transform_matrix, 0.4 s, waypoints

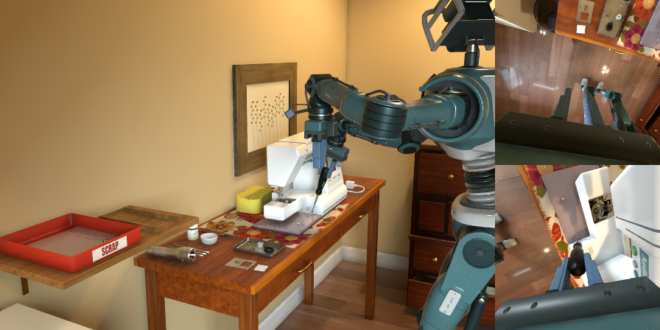R 520 -143 950, 31 -3 -95, 95 -9 31, 25. L 358 328 1095, 1 0 -100, 1 -100 0, 24. Base. Camera -138 1598 1382, 48 -85 -21, -87 -49 -2
right matrix: 0.094 0.947 0.307 0.520 0.996 -0.089 -0.031 -0.143 -0.002 0.308 -0.951 0.950; gripper: 0.025
left matrix: 1.000 0.006 0.006 0.358 0.006 -1.000 -0.005 0.328 0.006 0.005 -1.000 1.095; gripper: 0.024
base: 0.000 0.000 0.000

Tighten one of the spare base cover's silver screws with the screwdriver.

right matrix: -0.188 0.936 0.297 0.519 0.978 0.206 -0.029 -0.143 -0.088 0.285 -0.954 0.952; gripper: 0.000
left matrix: 1.000 0.006 0.006 0.359 0.006 -1.000 -0.005 0.327 0.006 0.005 -1.000 1.096; gripper: 0.025
